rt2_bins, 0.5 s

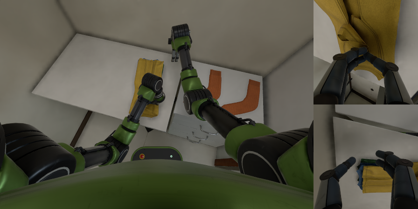R 737 -114 897, 0 0 -100, -100 -1 0, 46, tips 0 -32 145, 12 31 146, -12 31 146. L 439 45 824, 13 39 -91, -28 -87 -41, 0, tips 0 3 143, 12 -5 145, -12 -5 145. Base. Camera 94 0 1572, 40 0 -92, 0 -100 0

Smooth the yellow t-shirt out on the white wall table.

0 128 128 128 128 128 128 162 128 128 128 128 128 128 128 128 128 133 122 123 136 124 87 255 128 128 128 128 128 128 128 128 128 128 128 128
